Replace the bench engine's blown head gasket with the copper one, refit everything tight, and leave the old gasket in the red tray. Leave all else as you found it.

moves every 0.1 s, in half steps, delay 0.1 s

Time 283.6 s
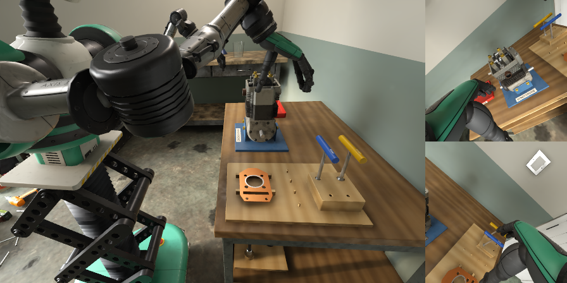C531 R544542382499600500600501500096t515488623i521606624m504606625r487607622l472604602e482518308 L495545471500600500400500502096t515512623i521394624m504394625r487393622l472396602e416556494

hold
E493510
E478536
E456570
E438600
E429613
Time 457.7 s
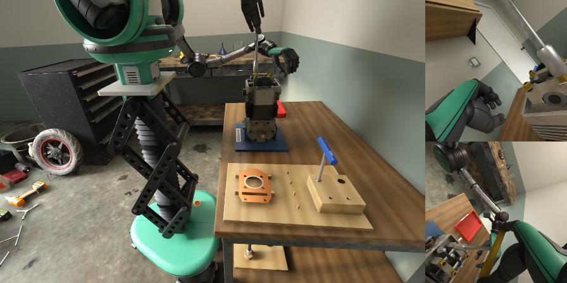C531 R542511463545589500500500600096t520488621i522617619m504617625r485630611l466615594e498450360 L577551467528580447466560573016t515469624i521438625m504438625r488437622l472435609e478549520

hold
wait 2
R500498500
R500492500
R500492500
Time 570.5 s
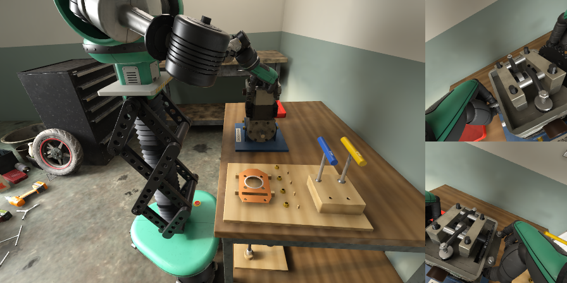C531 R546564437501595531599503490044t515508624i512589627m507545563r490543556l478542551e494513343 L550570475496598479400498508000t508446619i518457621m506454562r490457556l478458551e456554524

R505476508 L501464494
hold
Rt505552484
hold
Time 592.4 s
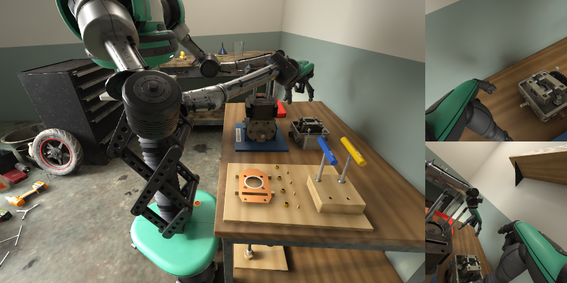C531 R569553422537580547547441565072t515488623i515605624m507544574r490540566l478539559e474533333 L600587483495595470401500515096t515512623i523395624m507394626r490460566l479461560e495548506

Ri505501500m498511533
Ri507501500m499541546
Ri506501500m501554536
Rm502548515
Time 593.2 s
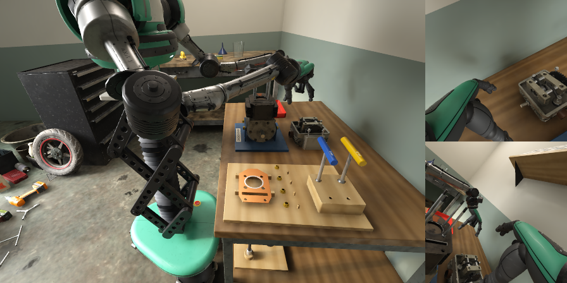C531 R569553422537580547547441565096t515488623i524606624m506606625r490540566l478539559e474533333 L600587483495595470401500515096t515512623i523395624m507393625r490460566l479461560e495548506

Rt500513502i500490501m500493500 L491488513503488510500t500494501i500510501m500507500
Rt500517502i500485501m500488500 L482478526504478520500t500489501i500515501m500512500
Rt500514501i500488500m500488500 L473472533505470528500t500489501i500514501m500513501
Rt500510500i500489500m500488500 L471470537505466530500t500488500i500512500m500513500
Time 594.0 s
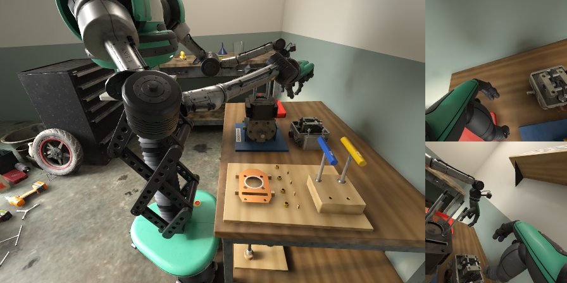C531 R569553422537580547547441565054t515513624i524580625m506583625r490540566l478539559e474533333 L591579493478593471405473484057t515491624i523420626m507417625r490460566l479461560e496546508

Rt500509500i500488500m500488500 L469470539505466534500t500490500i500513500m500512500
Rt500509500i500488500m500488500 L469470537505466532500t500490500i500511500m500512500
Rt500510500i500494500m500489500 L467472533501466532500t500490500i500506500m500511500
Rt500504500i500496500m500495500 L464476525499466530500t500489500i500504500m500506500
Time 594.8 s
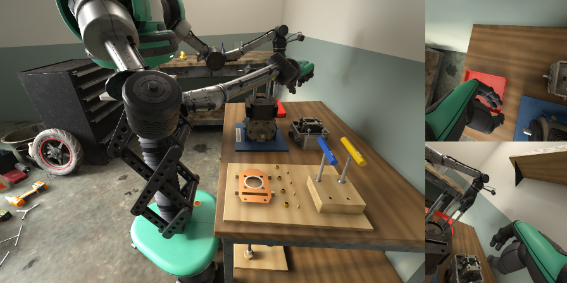C531 R569553422537580547547441565014t515532625i524561625m506561625r490540566l478539559e474533333 L577569503458578453441438448009t515466623i523443625m506441624r490460566l479461559e501541509

Ri500502501m500501501 L450504478474466518500t499506502i501495502m500496502r500500501l500500501e460510568
Rr500500501l500500501 L450504474471466517500t499504501m500497501e456516550
L451504472469466515500e455524532
L453504472469466515500t500502501i500499500e449528519
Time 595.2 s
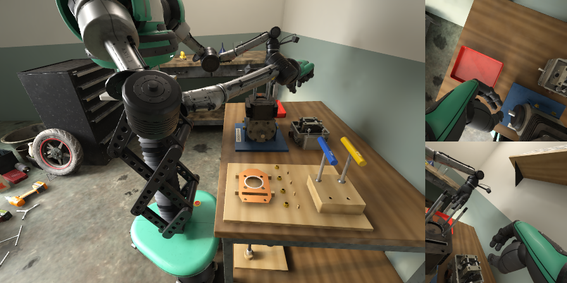C531 R569553422537580547547441565012t515533624i523561626m506560625r490540566l479539559e474533333 L566569497464561429465421450011t515466624i524440626m506440625r490460566l478461560e492545521

L451504472469468515500e445528517
L451504472469468515500e440526520
L449506470469466515500e434526524
L451506468471468515500e432522522
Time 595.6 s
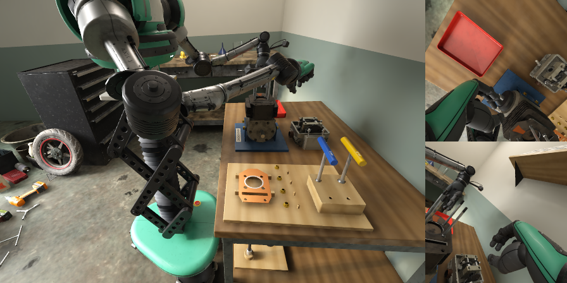C531 R569553421537580547547441565013t515533625i523561626m506560625r490540566l478539559e474533333 L558569492476544414482410460013t515468625i524440625m506439625r490460566l478461560e483549524

L460512461477474512500e441518515
L472514454485482507500e457510510
L484520451490492503500e473504510
L492518459496498500500e487496513
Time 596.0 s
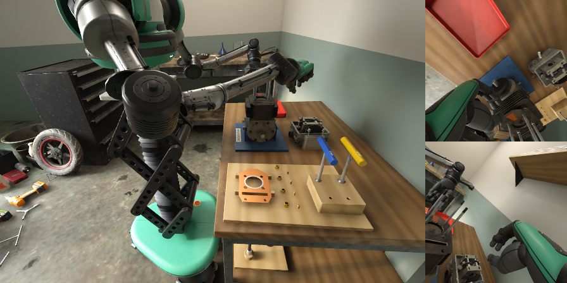C531 R569553422537580547547441565013t515533625i523561626m506560625r490540566l478539559e474533333 L551571484490528405496404472013t515468625i524440625m506439625r490460566l478461560e471553527

L498512476e497496510
L499504492
hold
hold
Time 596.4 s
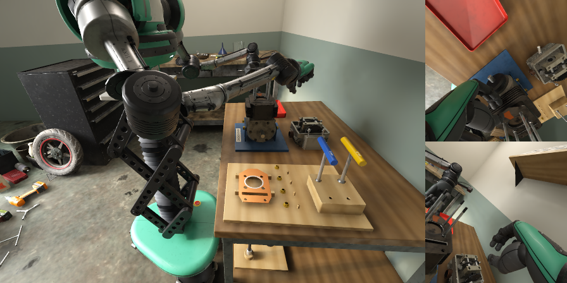C531 R569553422537580547547441565013t515533625i523561626m506560625r490540566l478539559e474533333 L550573478491526404496404474013t515468625i524440625m506439625r490460566l478461560e470552529

hold
L499498490
L498498482498498500500
L500498476
L498498476498498502500
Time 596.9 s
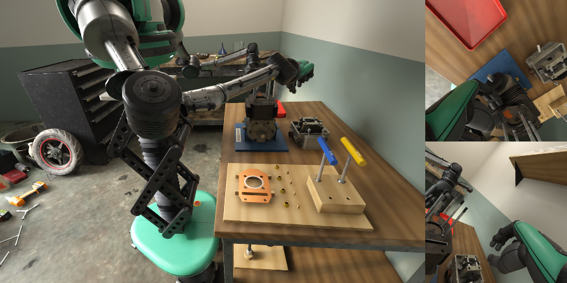C531 R569553422537580547547441565013t515533625i523561626m506560625r490540566l478539559e474533333 L550573476491526404496403474013t515468625i524440625m506439625r490460566l478461560e470553528

L498494478
L498494482498498500500
L501494486
L499494488
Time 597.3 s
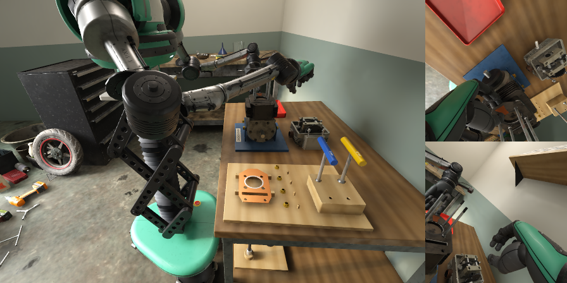C531 R569553421537580547547441565013t515533625i523561626m506560625r490540566l478539559e474533333 L549572472492525403498403475013t515468625i524439625m506439625r490460566l478461560e470554526

L499496492
L500498496
hold
hold
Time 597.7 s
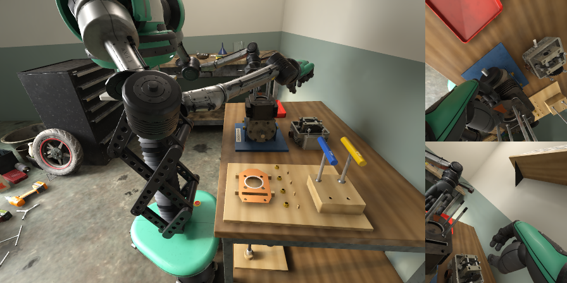C531 R569553422537580547547441565013t515533625i523561626m506560625r490540566l478539559e474533333 L549571470493525403497403476013t515468625i524439625m506439625r490460566l478461560e470554526

hold
Lt500494500i500505500m500505500
hold
Lt500494500i500506500m500505500
Lt500495500i500506500m500505500
Lt500495500i500506500m500505500
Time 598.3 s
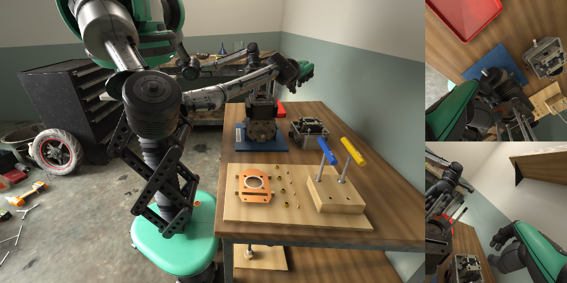C531 R569553422537580547547441565013t515533625i523561626m506560625r490540566l478539559e474533333 L549571470492525403497403476003t515462625i524444626m506444625r490460566l478461560e470554526

Lt500498499i499502499m500500499
Lt502483493i497508496m499506496r500500499l500500499
Lt504469484i496515492m499513492r500500497l501500497
Lt507459476i496518490m499517490
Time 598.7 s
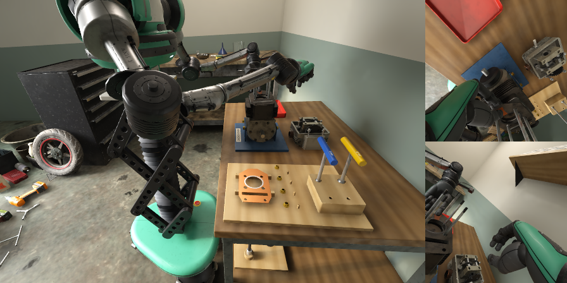C531 R569553422537580547547441565013t515533625i523561626m506560625r490540566l478539559e474533333 L549571471492524403497403476000t514461625i523449626m506447624r490460566l478461559e470554526

Lr500500497l501499497
Lt506461477i495519490m497518490r500500497
Lt506462478i495521489r500500497l500500498
Lr500500497l500500498
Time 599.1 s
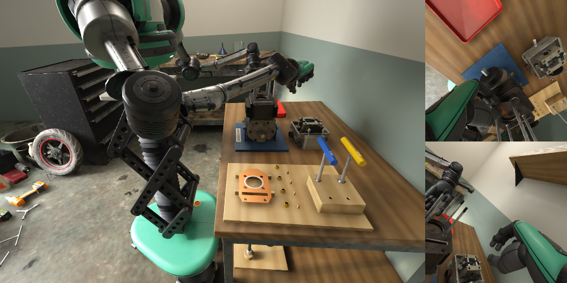C531 R569553422537580547547441565013t515533625i523561626m506560625r490540566l478539559e474533333 L549571470492524403498403476000t514457624i523447626m506447624r490460562l479460556e470554526

hold
L500498500498500500500r500499497l500499498
L500496500494500501500
L500494500490500501500
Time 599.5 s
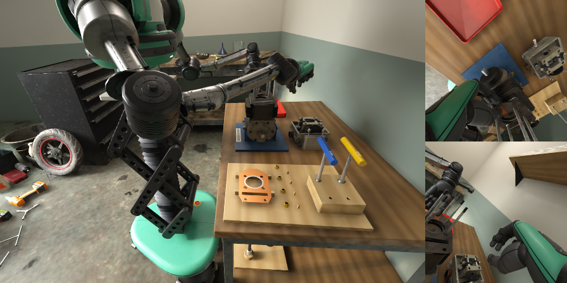C531 R569553422537580547547441565013t515533625i523561626m506560625r490540566l478539559e474533333 L549571470492524403498403476000t515457624i525448625m507447625r490460558l478459553e470554525

L500492502486502501500r500499499l500499498
L502490502482502502500
L502490502480500502500
L500490502482500502500t507462477i494519490m497519489r499499499
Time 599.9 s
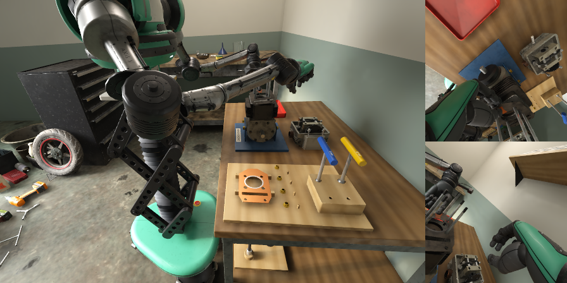C531 R569553422537580547547441565013t515533625i523561626m506560625r490540566l478539559e474533333 L549570471491515402498401485000t515458624i525448625m507447625r490459557l478458551e470554525

L500492502484500501500
L500494502488500501500
hold
hold
